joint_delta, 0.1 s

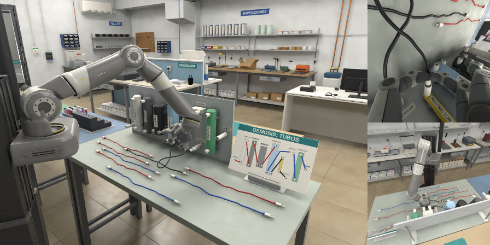R joints -18 63 -18 84 -82 -76 42, 660 255 109, -4 71 -70, -37 64 68, 0, tips 0 -13 158, 30 94 176, 0 8 161, -30 94 176. Torso joints 927. Base. Camera 234 -1011 670, 33 89 -31, 94 -35 -1

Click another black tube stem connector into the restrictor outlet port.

R498511502468499501520501t500516490i500500500m500475483r500500500 B500500500
